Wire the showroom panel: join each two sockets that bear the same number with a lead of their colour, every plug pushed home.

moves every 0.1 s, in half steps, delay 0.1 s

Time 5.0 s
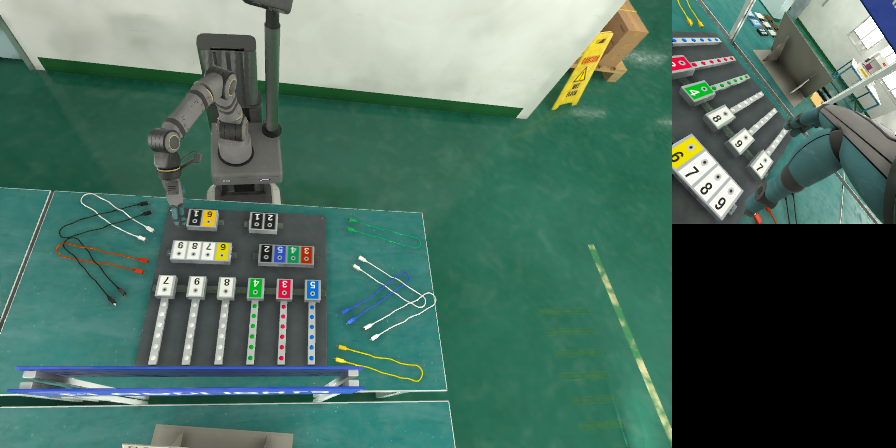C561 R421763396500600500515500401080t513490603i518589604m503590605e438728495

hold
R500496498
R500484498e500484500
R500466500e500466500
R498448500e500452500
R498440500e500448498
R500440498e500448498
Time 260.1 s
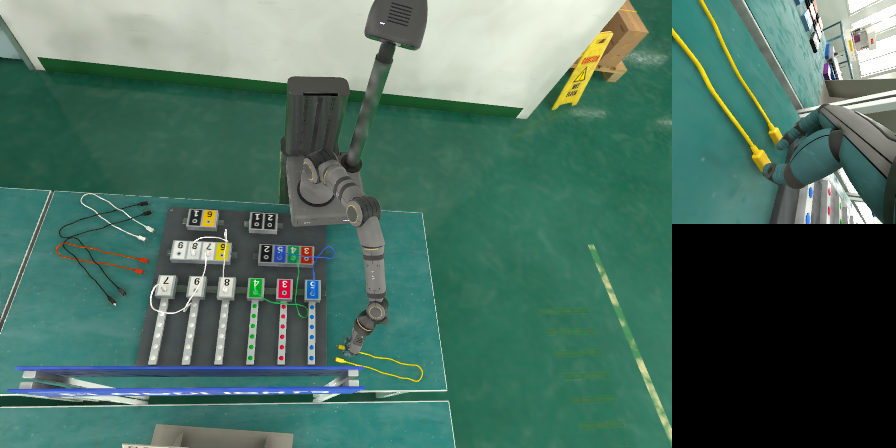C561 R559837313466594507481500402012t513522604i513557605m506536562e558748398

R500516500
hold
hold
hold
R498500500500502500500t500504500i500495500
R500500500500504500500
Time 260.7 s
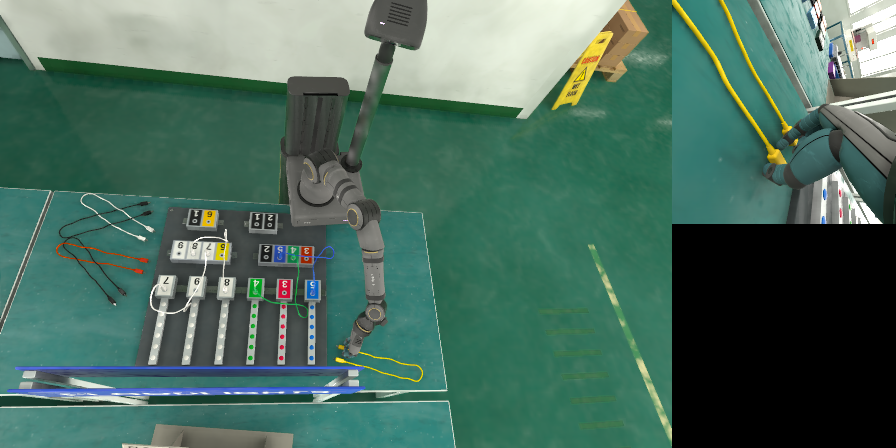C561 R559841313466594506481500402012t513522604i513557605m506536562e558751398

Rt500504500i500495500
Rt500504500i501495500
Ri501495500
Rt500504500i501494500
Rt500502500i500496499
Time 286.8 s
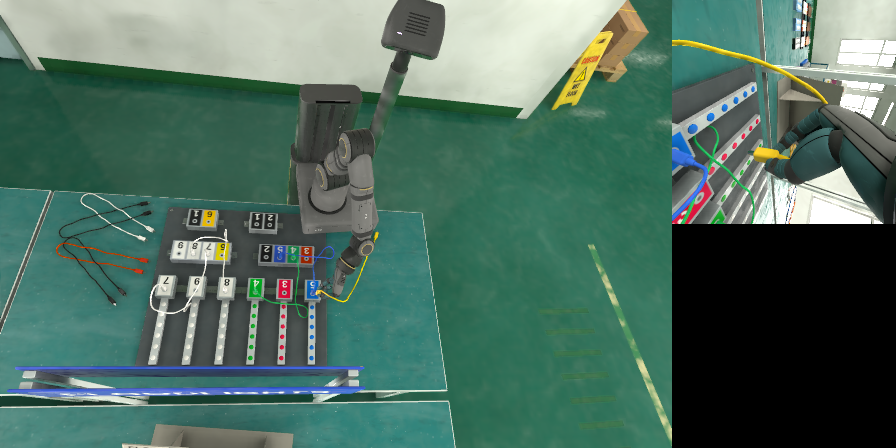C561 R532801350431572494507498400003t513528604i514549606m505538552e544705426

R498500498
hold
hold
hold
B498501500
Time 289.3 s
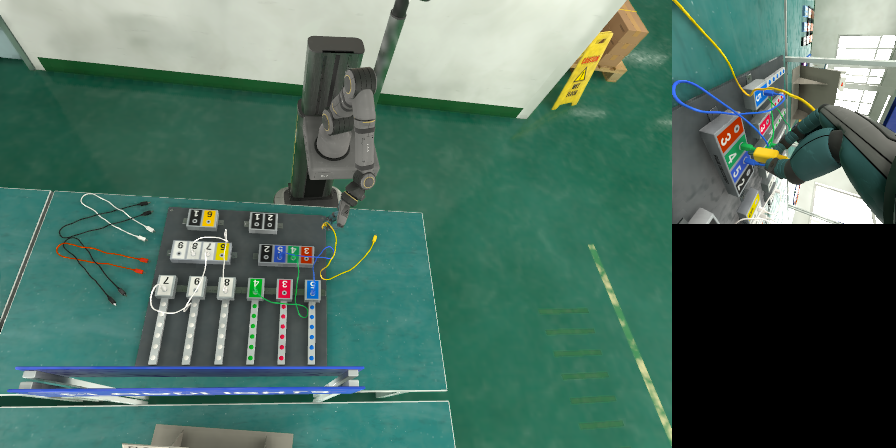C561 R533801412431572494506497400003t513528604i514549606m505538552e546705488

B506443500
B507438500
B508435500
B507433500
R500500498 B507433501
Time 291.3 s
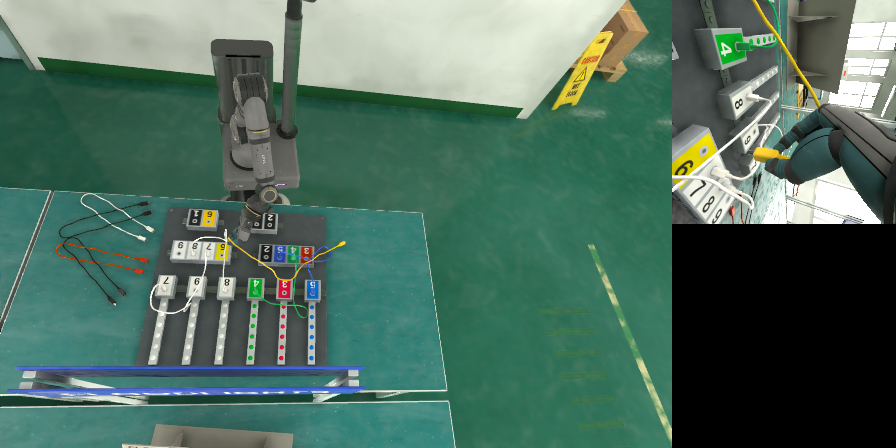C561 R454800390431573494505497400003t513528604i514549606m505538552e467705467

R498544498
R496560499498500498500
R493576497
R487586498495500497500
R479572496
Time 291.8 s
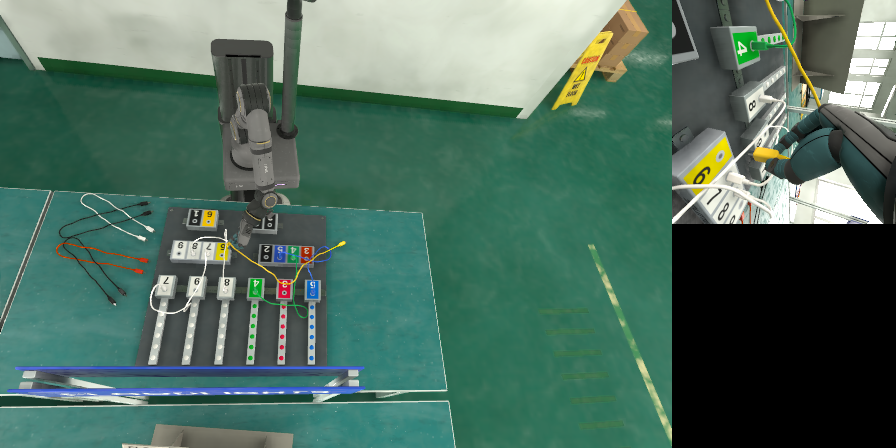C561 R453810390432573494505496400003t513528604i514549606m505538552e470709459

R469550496496500499500
R467524496
R469510496
R473502495
R475500497
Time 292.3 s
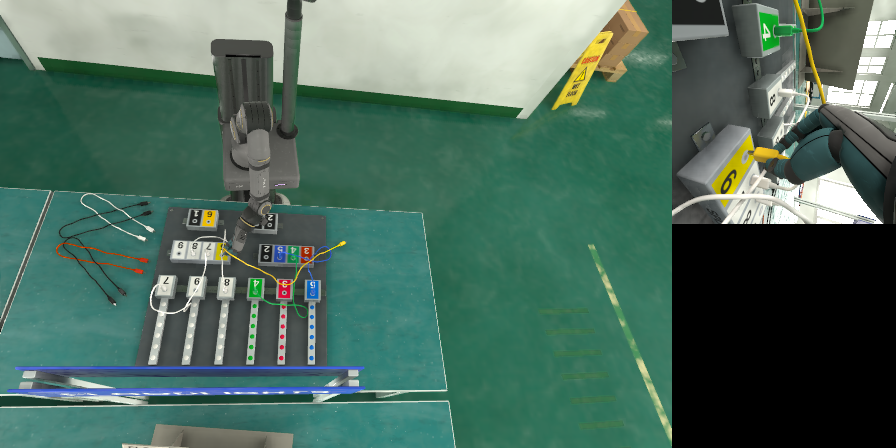C561 R448821389432573492505494400003t513528604i514549606m505538552e472714450

hold
hold
R498498498
hold
hold
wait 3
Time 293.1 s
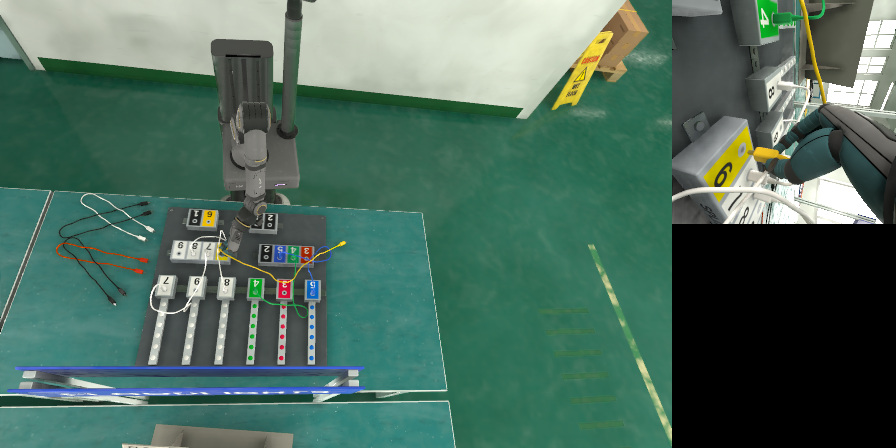C561 R444821389432573492505494400003t513528604i514549606m505538552e471714450

R502500498
hold
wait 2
R498504500500500498500
R498508500501500496500
R498508500
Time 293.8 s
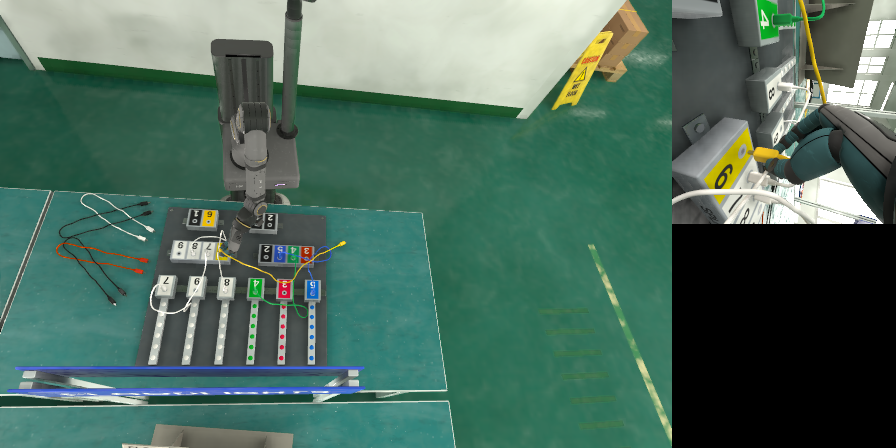C561 R445821389432573492505494400003t513528604i514549606m505538552e471714449

R498506500
R500506500
R500506500
R500508500
R498508498500502500500
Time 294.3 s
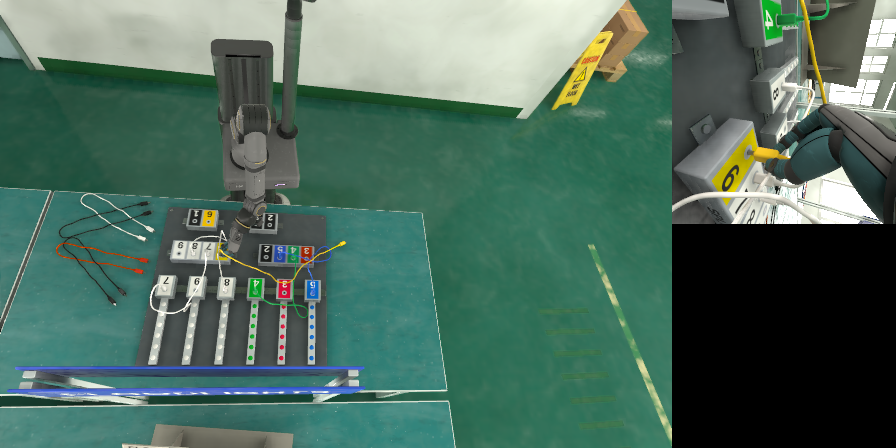C561 R445823389434574492505494400003t513528604i514549606m505538552e471715448

R498508498500516500500
R497506496500530500500t501509497i501489496
R499506496500540500500t501511497i501487496
R499506496500544500500t502512496i502486495
R497506496500546500500t503514496i503484494
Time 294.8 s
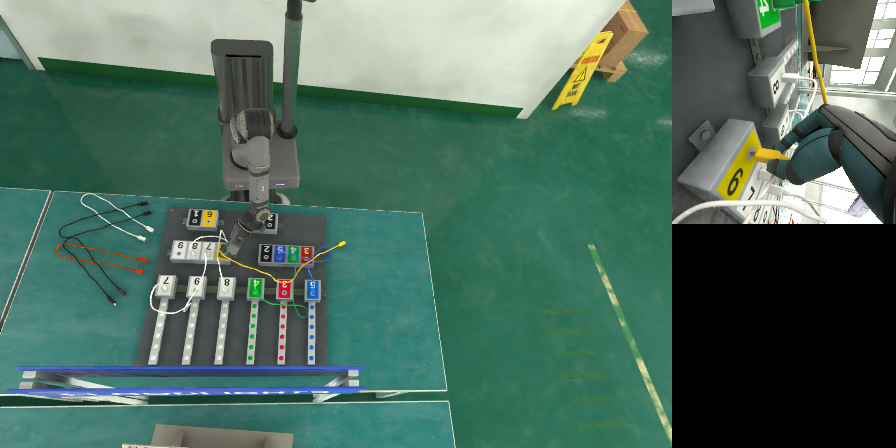C561 R445824389433574503488494401002t511529604i513549606m505538552e473717446

R497506496502548500500t503516494i503482492
R497504496502548500500t503517494i503481492
R497504496502544500500
R498504500502530500500
hold
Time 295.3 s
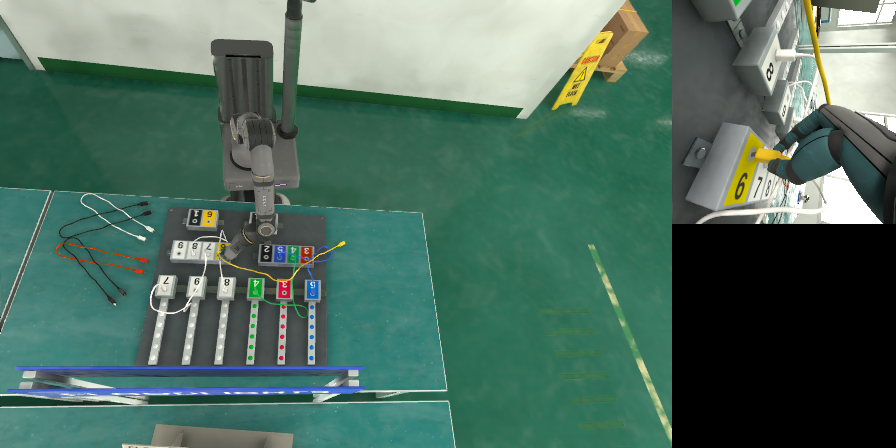C561 R444824388438574526455494411001t510529604i513548606m505538552e474722441

hold
R498502500500502500500
hold
hold
R499504504500486500500t505520492i505477490
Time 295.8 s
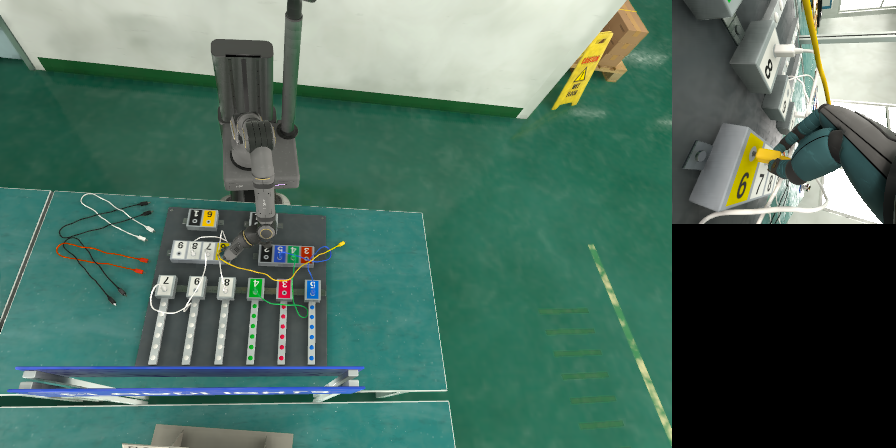C561 R445824388439574528452494413001t510529604i513549606m505538552e475723440

R501508506500474500500t507530485i507469482m500500501
R501512508500464500500t506532484i507467480
R502514510502460498500t507532484
R500516510502460498500i507466479
R500518512502460498500
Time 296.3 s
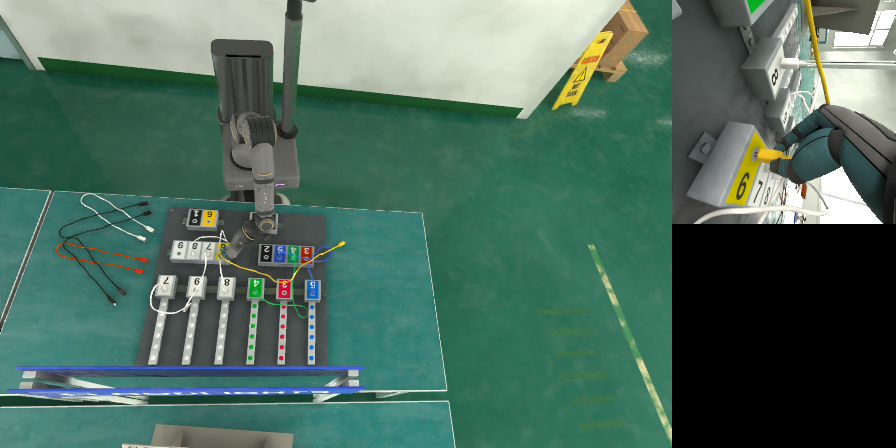C561 R445825388434574514472493404000t509531604i513549606m505538553e475721443

R498518513502460500500
R496516513502460500500
R494516511504458499500
R494518511504462499500
R496516509504472497500
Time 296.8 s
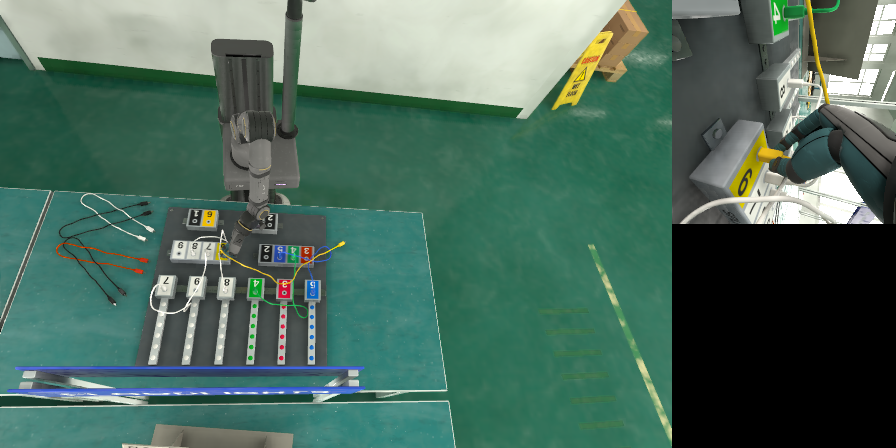C561 R445826389433573493502493400000t510531604i513549606m505538553e474719445

R495516507
hold
hold
hold
Rt508532481i509461475m500500499e490506490
Rt508533481e469506485
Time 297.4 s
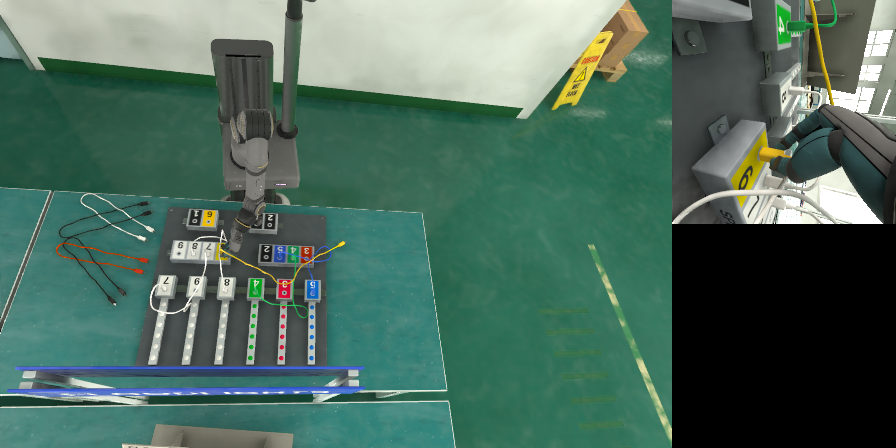C561 R445827390434574487510492401000t510532603i513550606m505538553e473718446

Re448506481
R494516503504500499500e435508480
Re429510481
Re425514481
Re424516484
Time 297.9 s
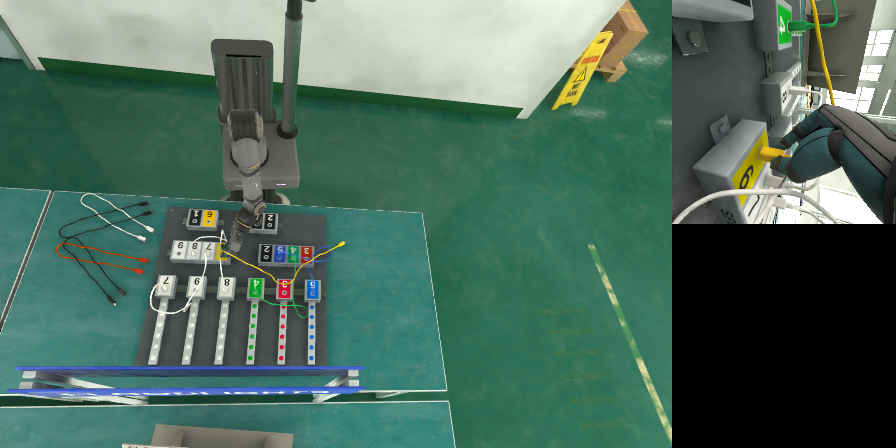C561 R445827390433574488510493401000t510533603i513551606m505538552e463718444

Re422520484
Re418524487
Re414530487
Re411538492
R494514503504494497500e420534499
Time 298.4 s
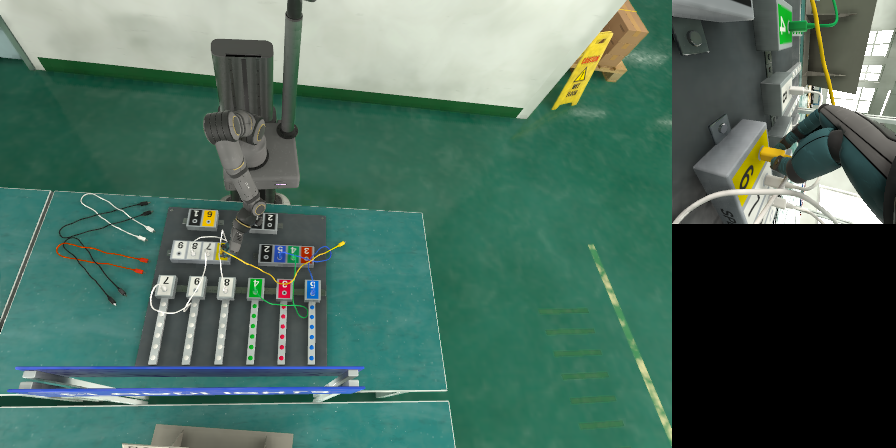C561 R445827390433573488510493401000t509533603i513551606m505538552e446721442

R493516503504480497500e440520507
R493516505504468499500e460506514
R493518507504462499500
R493518505504460499500
R493520507506462499500e457506522
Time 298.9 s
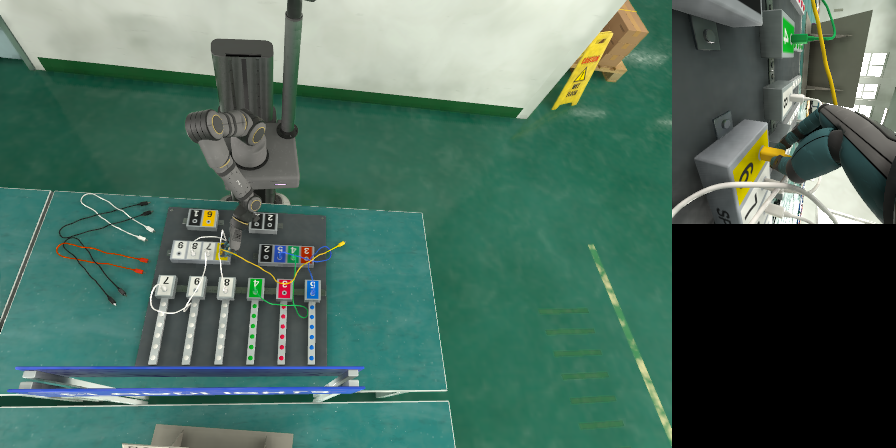C561 R445827390436573478525493403000t510533603i513551607m505538552e435723444

R493520505506466499500e401538537
R494516503504478499500e396548534
R494512499502488498500e425540524
hold
hold
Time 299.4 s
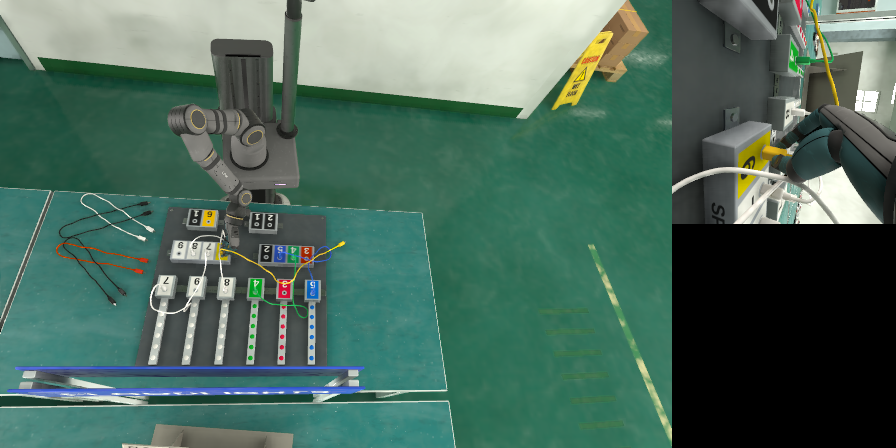C561 R445827391442573466544493411000t510535602i513553607m505538552e421727451

hold
R498506498t507530483
R500502498t506523489i507465482m500500502
R500500500t504505498i503484494m500499504
R502502502t502491501i500501498m500498507
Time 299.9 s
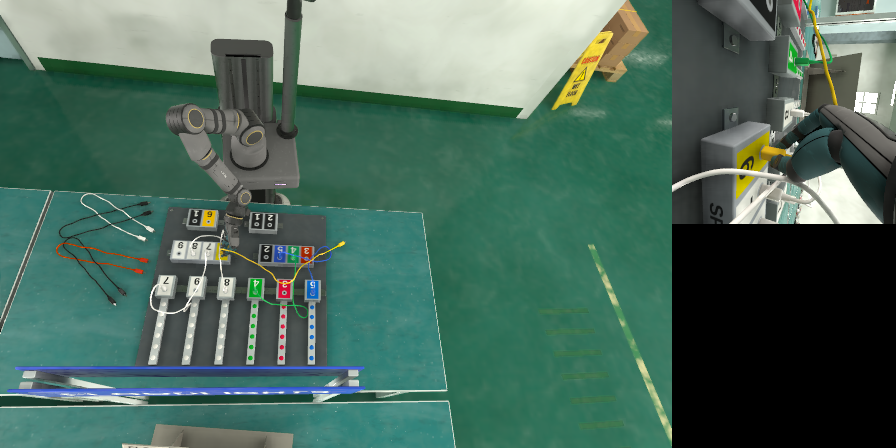C561 R445827391442574465545493411000t510534603i513552607m505538553e420727452

R510500510t502489502i500504499m500499507
R519494517t502488502i500504499
R525472505t501493501i500502499m500500503
R525450483502498500500t500498500m500500502
R530428464509498496500t500501500
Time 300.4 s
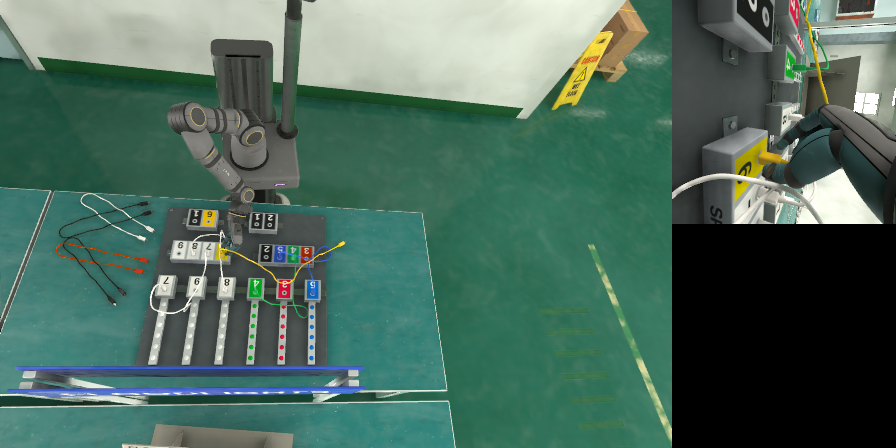C561 R448824392442574466545494411012t513521605i513557605m505536561e422725452

R541416458519498494500i500499500
R565420466528498489500
R589432477534496486500
R608450490537494479500e566468518
R618466502538492477500e534490498
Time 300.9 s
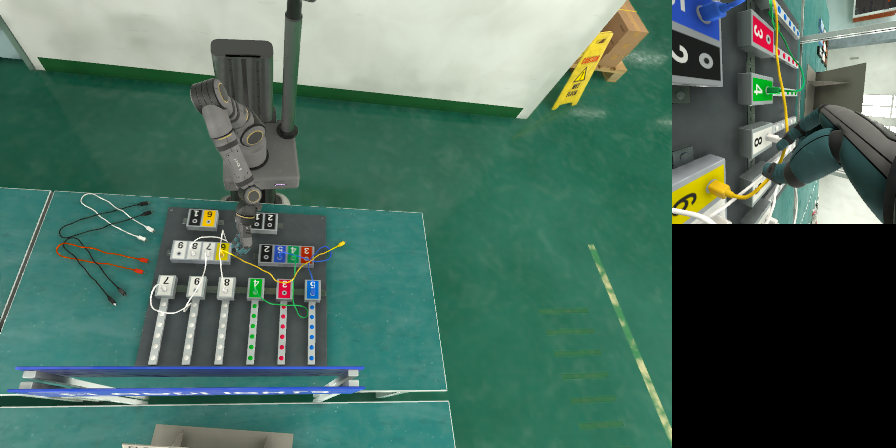C561 R461808385447582479547507412011t513522605i513556605m505536562e438710461

R620482512538492473500e500510478
R618492521535492471500e480526459
R614498524535492469500
R613498526533492467500
R612500524530492466500
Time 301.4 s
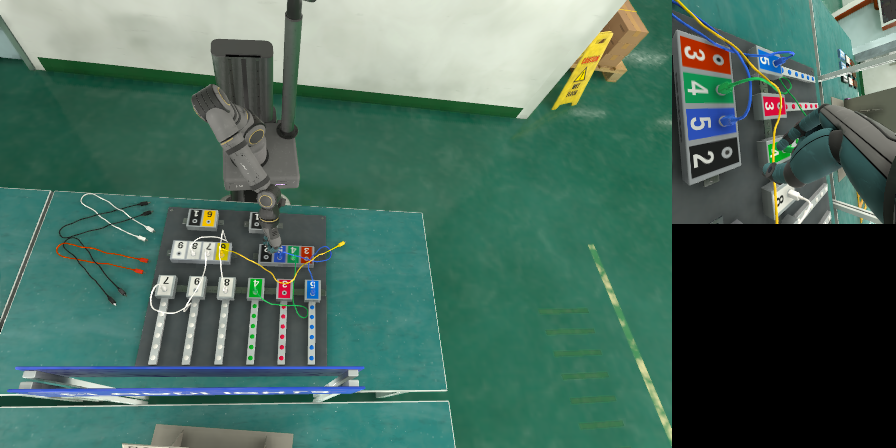C561 R487805389467594500555520419011t513522605i513556605m505536562e440712456

R613500526528494464500
R610500524526496463500e490548445
R610500524521498459500e495548450
R610500524519502458500e501544453
R611500526517504458500
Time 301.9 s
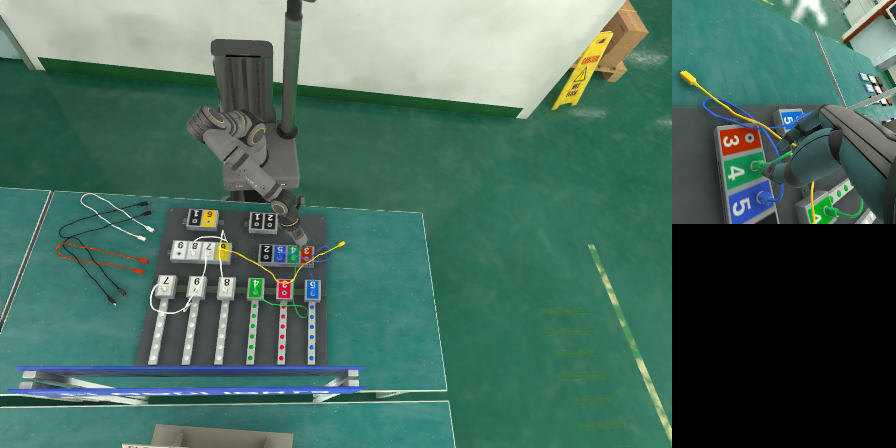C561 R513805396493598518564518425011t513522605i513556605m505536562e437722444

R611500526517506458500
R611502526515510459500
R610508524515514459500
R604518525513516459500
R590534522511518461500
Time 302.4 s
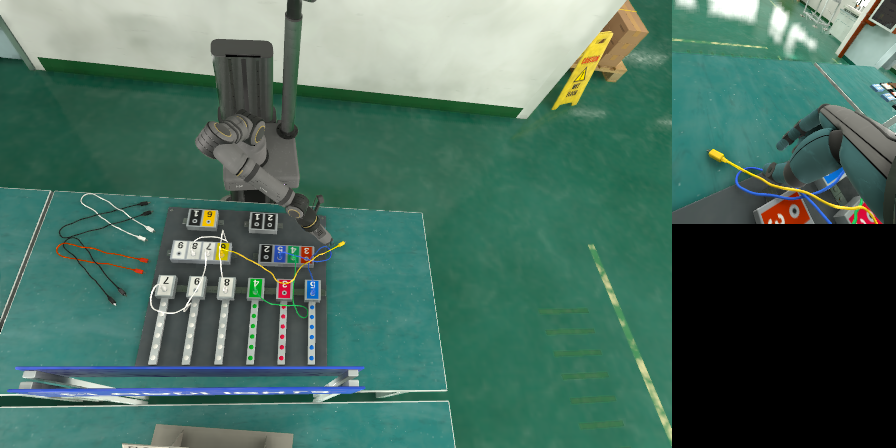C561 R539806402525592529562508422011t513522605i513556605m505536562e443728436

R569550520511518463500
R541562513509514472500
R519568503505510481500
R503564495
R499556494499504496500
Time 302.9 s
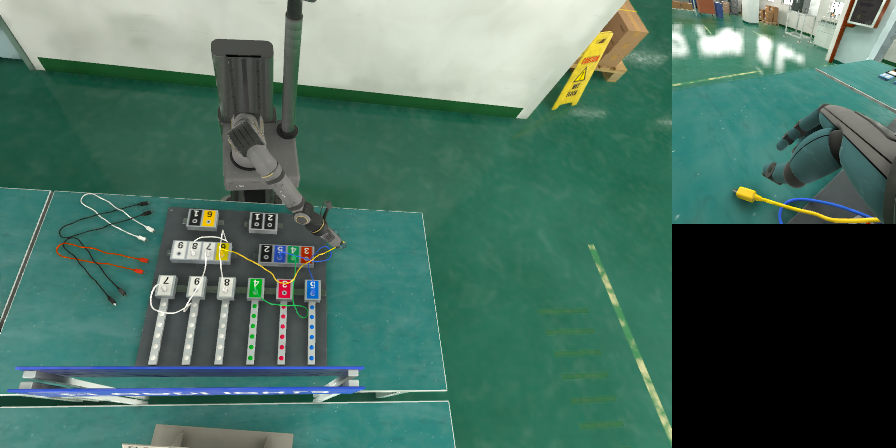C561 R552817405547582532555501417011t513522605i513556605m505536562e466724438

R497538496
hold
hold
hold
hold
hold
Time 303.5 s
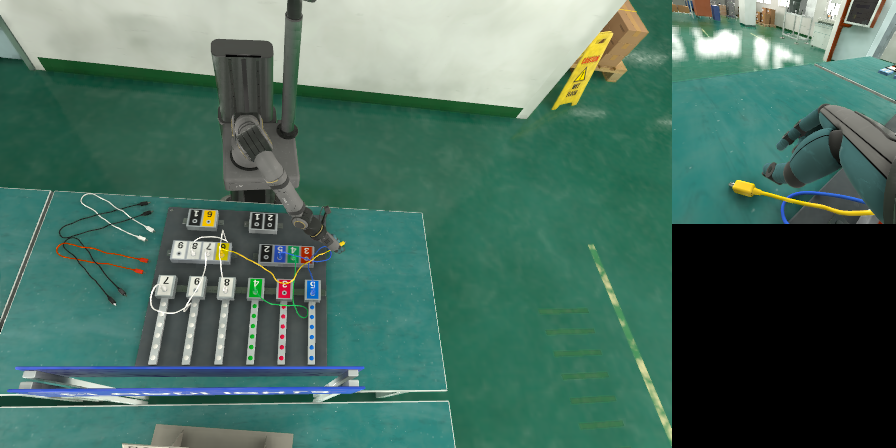C561 R552825405549582531554500416011t513522605i513556605m505536562e472727436

R499508508500496500500
R499520518502492498500
R501538526502488498500
R502552530503486495500
R503558526503486495500
R504554520
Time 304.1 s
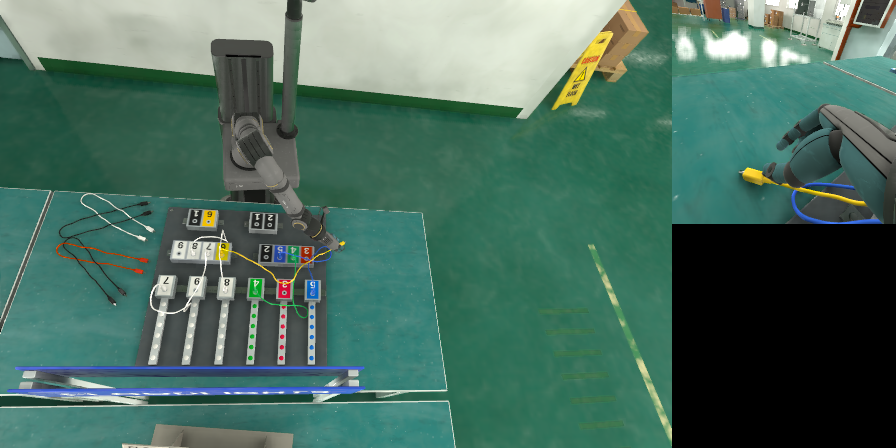C561 R552831409548581535559500419011t513522605i513556605m505536562e473731434

R502542510
R501530506500498500500
R500516502
hold
hold
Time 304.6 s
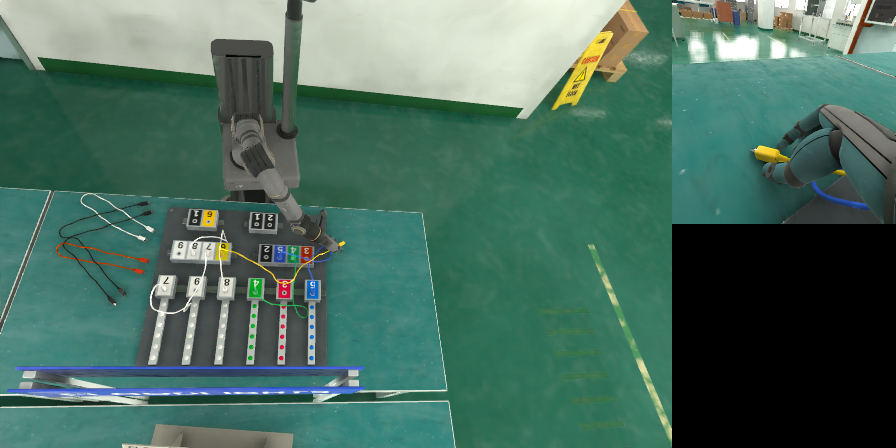C561 R553840412547580538562500422011t513522605i513556605m505536562e475738430

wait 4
R498498500
hold
hold
R500500498t500505500i500497501
R500504498
Rt500505500i500495500
Rt500505500i501493500
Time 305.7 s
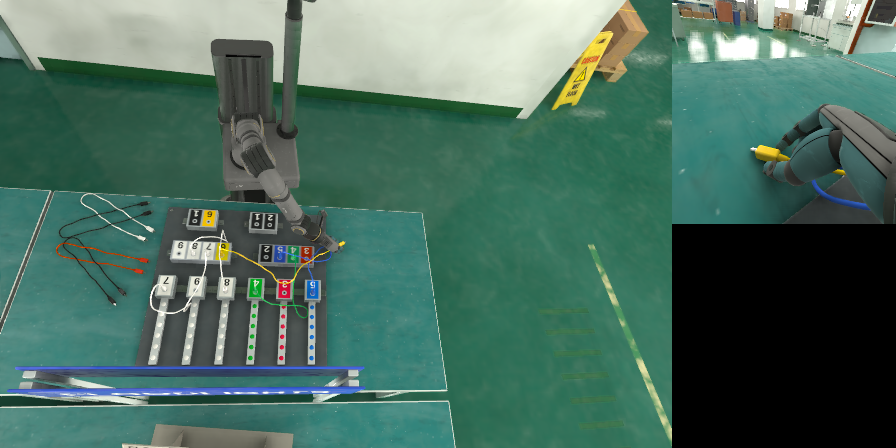C561 R553840412547580537562500422007t513526605i513554606m505536562e475738430

Rt500505500i501493500
Rt500502499i500498499
Rt500508497i501492497m500500499
R500496500t501515494i502486494m500500497
R500482500t502518493i503483493
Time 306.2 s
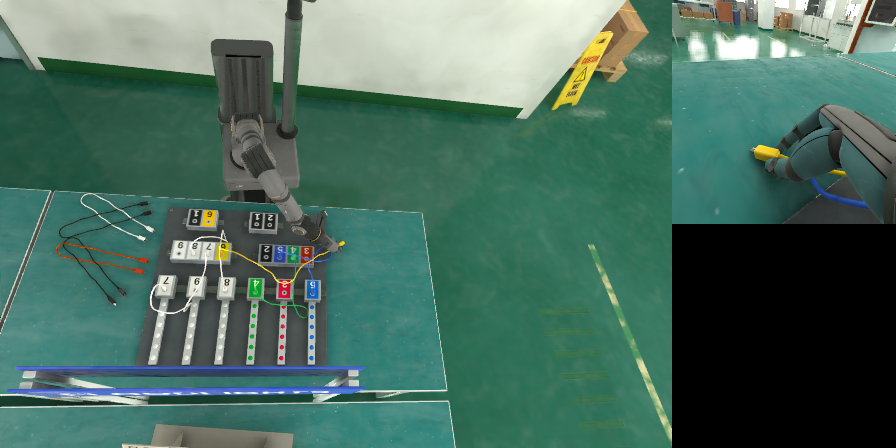C561 R553840412547580537562500422003t513528605i513550606m505536562e475738430

R498464500m500500497
R498440500i503482493m500500497e483460519
R498420498e473446527
R498398500m500500497e460438534
R498382500500500498500e446436540
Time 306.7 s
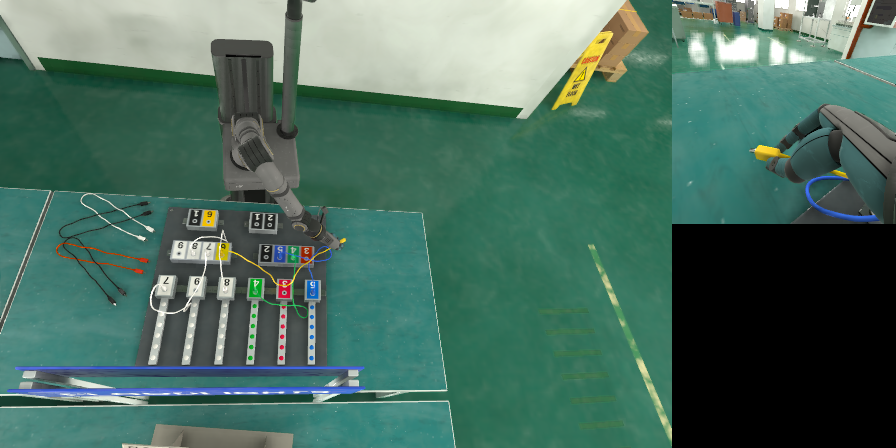C561 R554831412547580537562500422001t513530604i513550606m505537558e472732433

R498376500490498492500
R492380501481494485500m500500498
R478390504472490479500
R458400506469488475500
R434410506467486474500m500501498
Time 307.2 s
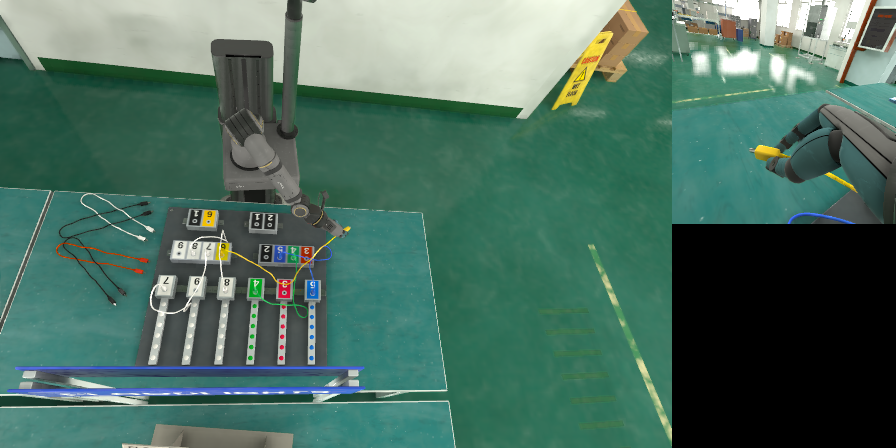C561 R552806412552580531564488424001t513530604i513549606m506537555e463717444

R412416508465486474500
R398424511465482476500
R392430512465480476500
R392436510465478478500
R390442510466476480500
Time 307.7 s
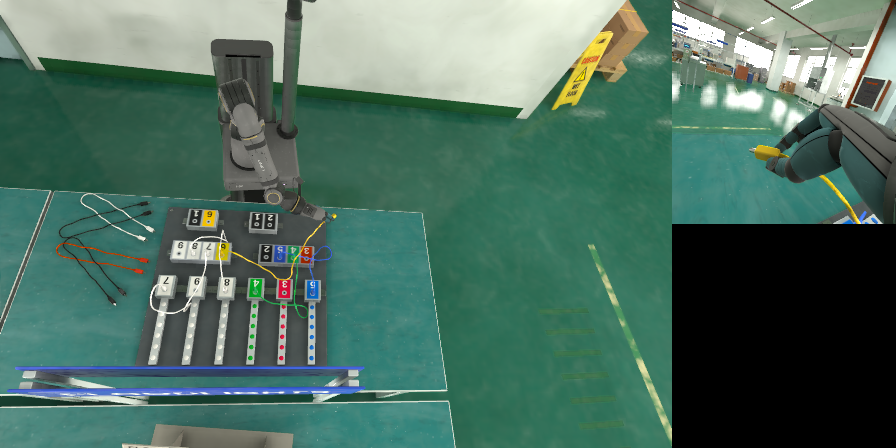C561 R537789413563576518566460437001t513530604i513549606m506538553e457706462

R392446510466474484500
R392450510467474486500
R392456508466472490500
R392462508464470494500
R392468508465470498500
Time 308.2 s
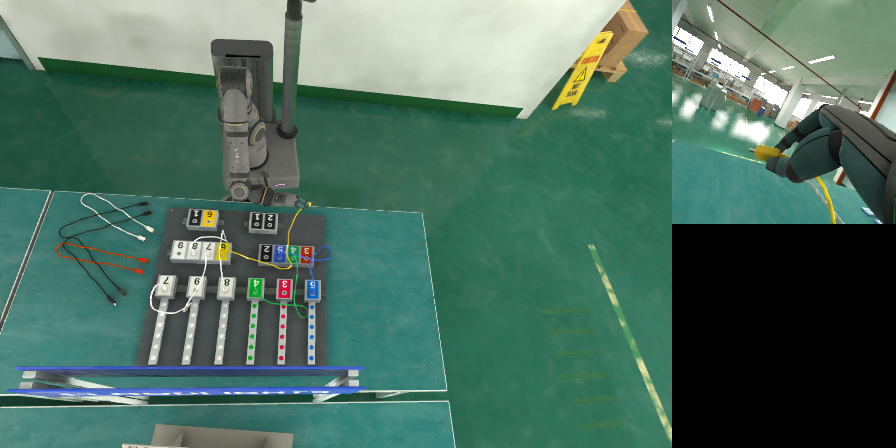C561 R514776415570571510569438463001t513530604i513549606m506538553e455704471

R392474508464472503500
R392480508465474509500
R392484508464476515500
R394490508463480519500
R394494510464486523500
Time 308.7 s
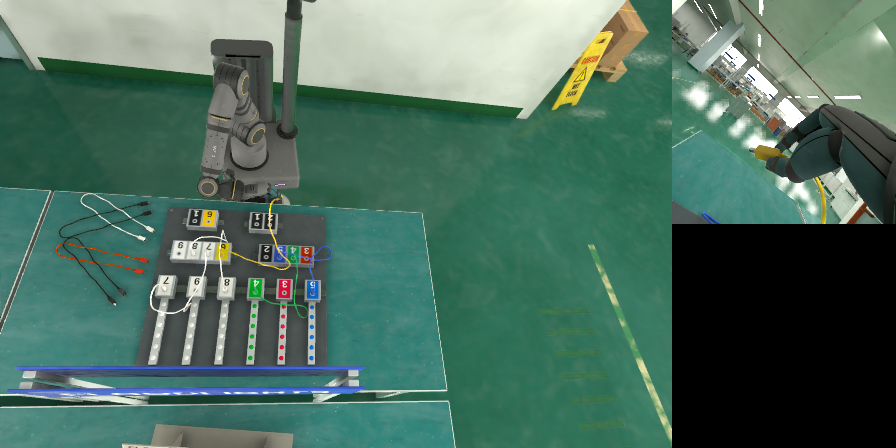C561 R488770418566575504575434499001t513530604i513549606m506538553e452704472

R394500510462490525500
R394506510462494527500
R394514510462498527500
R394520512464500527500
R396528511464504527500
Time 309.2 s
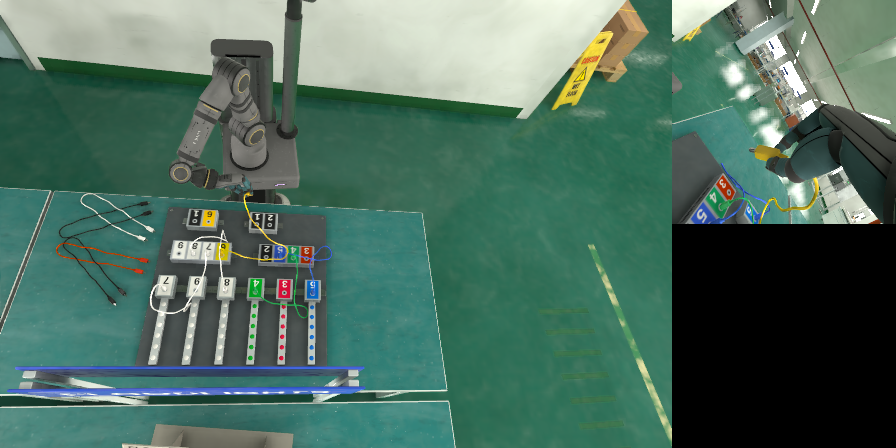C561 R464770420551585485585452521001t513530604i513549606m506538553e452703476

R396536511464508527500
R397546513462510525500
R399554513464512523500
R403564512464516523500
R410572511464518523500
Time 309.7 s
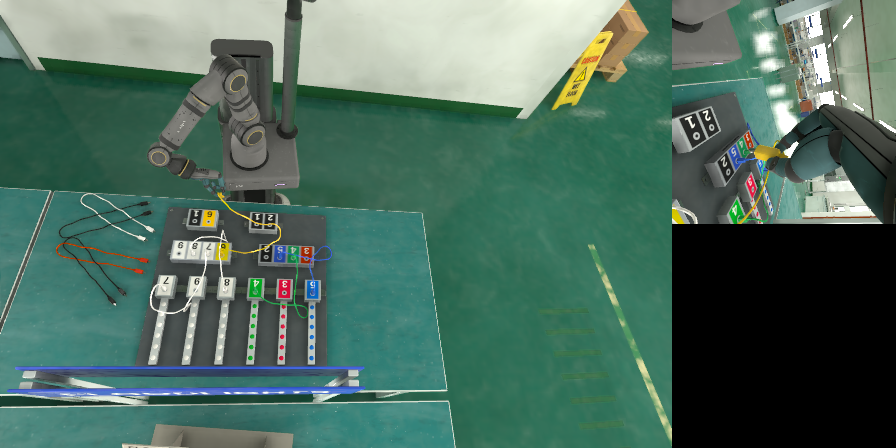C561 R441779422533585458594476526001t513530604i513549606m506538553e449703478

R431584511463518521500
R455594508465518519500
R478608504476512513500
R492618501487508508500e425530471
R498614500
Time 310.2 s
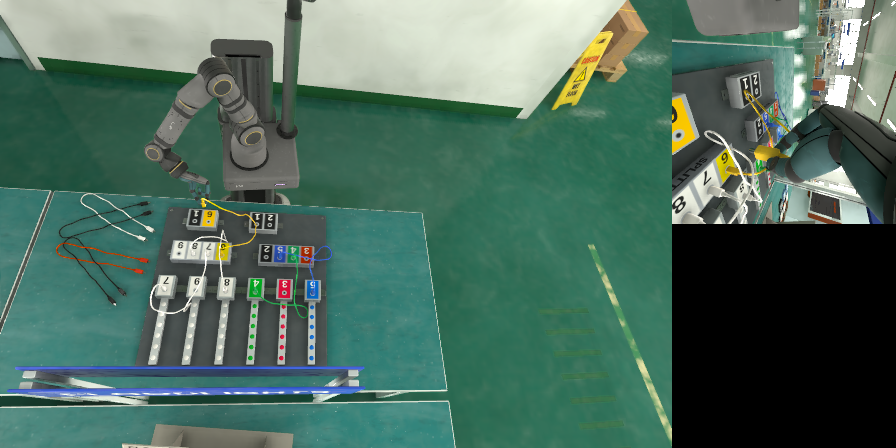C561 R427795423516574435598495518001t513530604i513549606m506538553e440706475

R500600500
R502578500
R502558500
R502534500
hold
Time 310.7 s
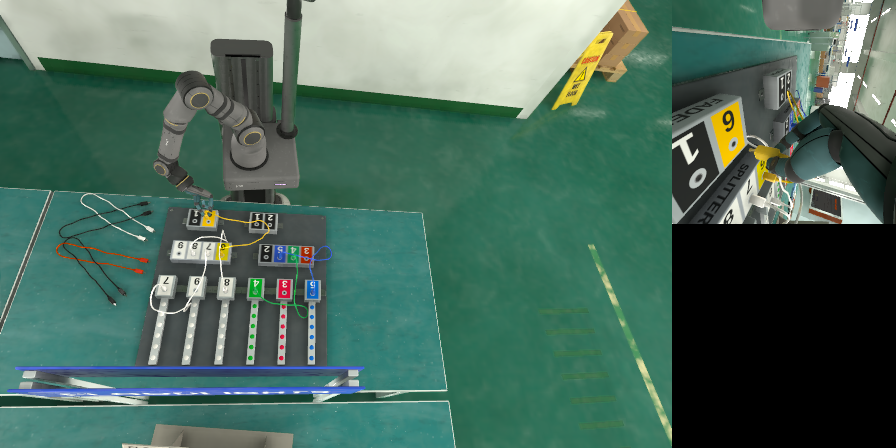C561 R426817423513572432599497516001t513530604i513549606m506538553e425714468

hold
Rt503517494i503482492
hold
hold
hold
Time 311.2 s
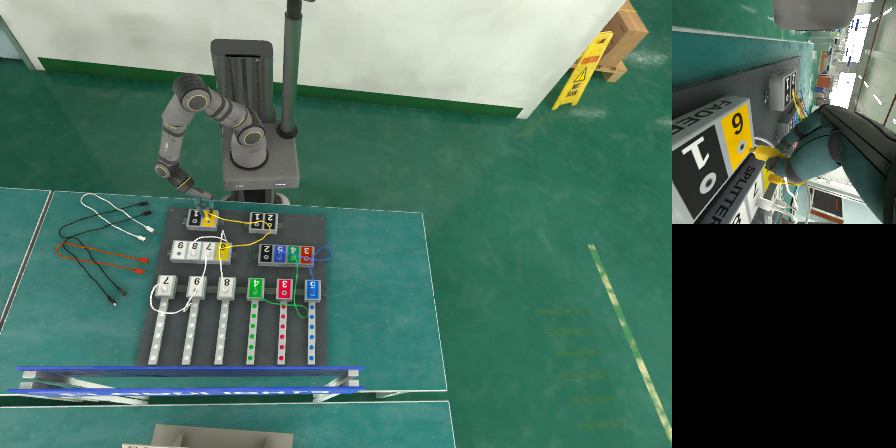C561 R426820423513573432599498516001t513529604i513549605m506538553e424715467

R500500498
hold
hold
R504486497
R507472497
R514452497
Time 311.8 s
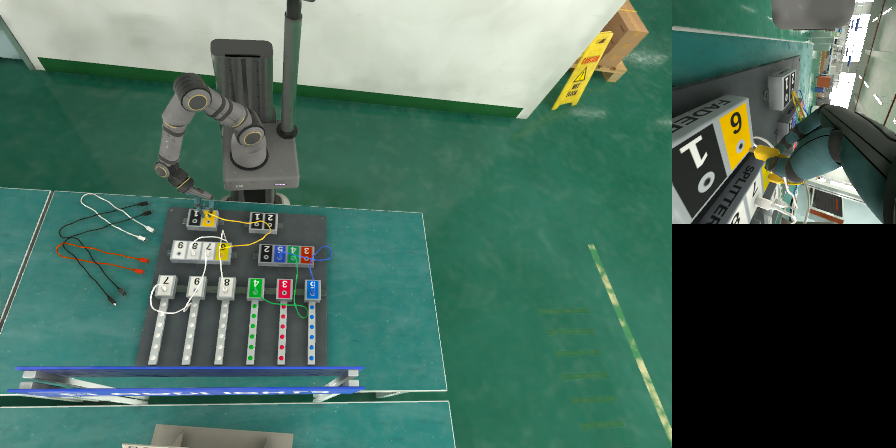C561 R426819423513573432599498516002t514529604i513549605m506538553e424715468

R524438496
R544428496
R564434494
R580472493
R582516495
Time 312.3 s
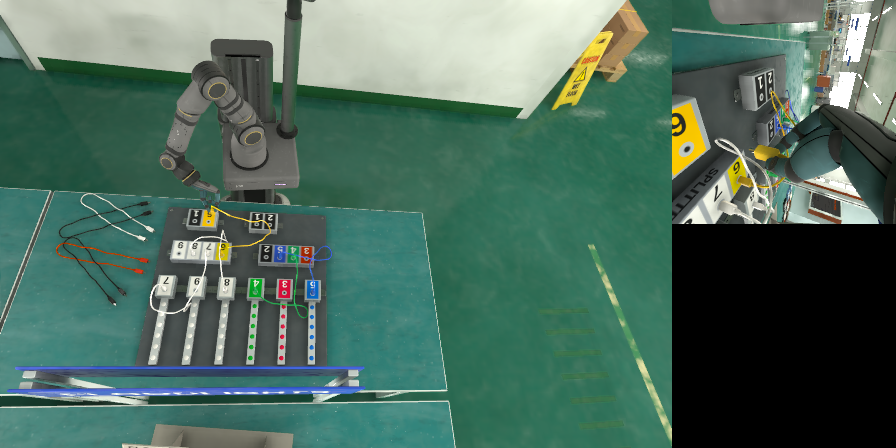C561 R433807422512573433599498516002t514529604i513549605m506538553e438707473

R564552496
R540566499
R518562499
R508550499
R504530499
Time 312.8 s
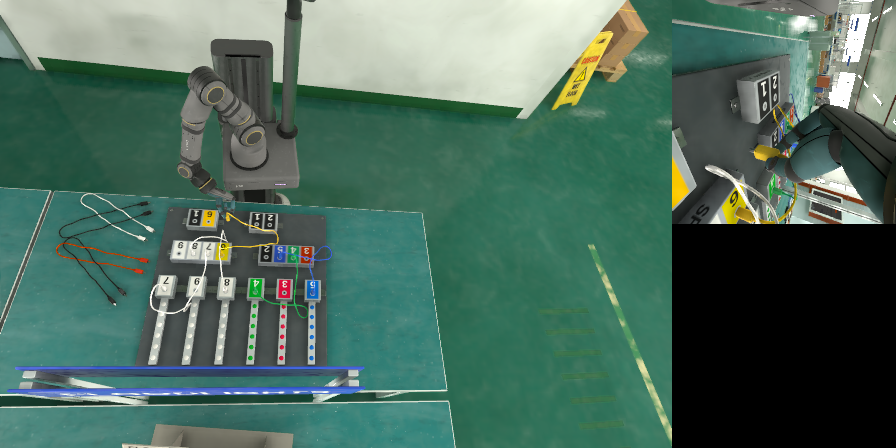C561 R446817422513573432599498516002t514529604i513549605m506538553e436708469

hold
R500502500
hold
hold
R486500503
R472500505
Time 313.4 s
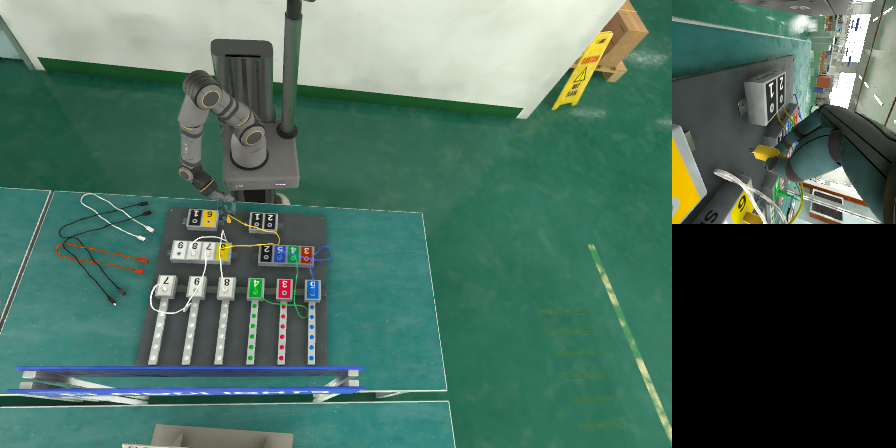C561 R446819422513573432599498516002t514529604i513549605m506538553e432710467

R451502509e479508508
R437502512
R427504510
R427504503
R436504496
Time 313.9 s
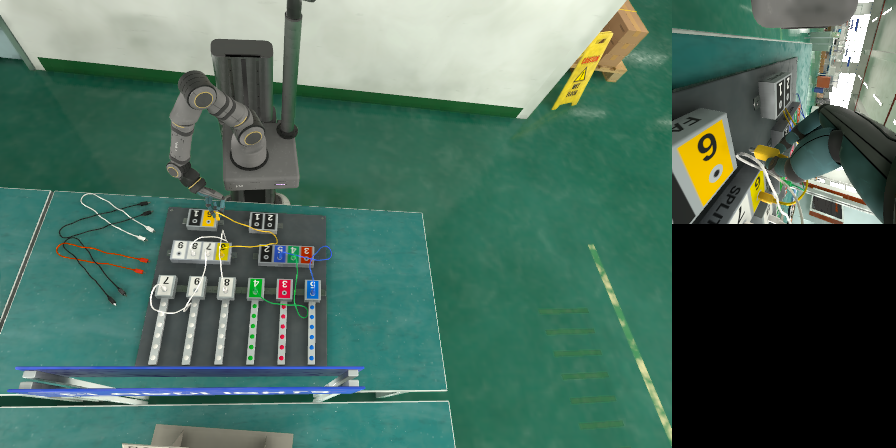C561 R434820424513573432599498516002t514529604i513549605m506538553e428712468

R452502493
R472502493
hold
hold
hold
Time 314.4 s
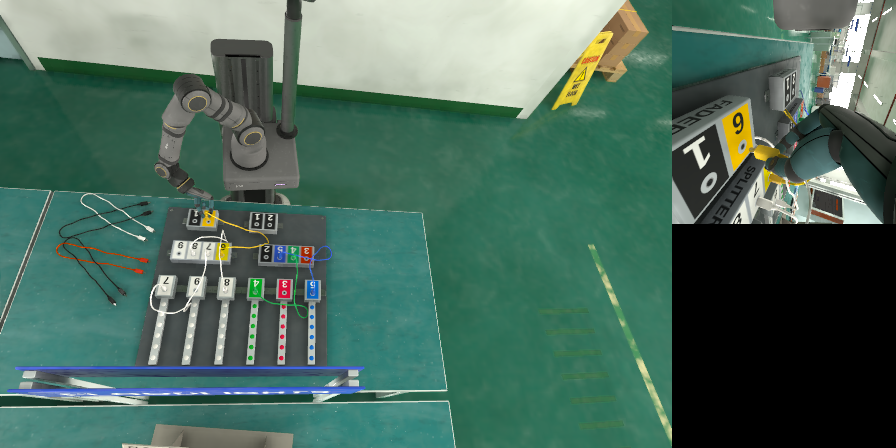C561 R426821423513573433599498516002t514529604i513549605m506538553e424715467

R504504499499500504500
R506510499498500509500
R506512499
R504510499
R502508500
R500506500
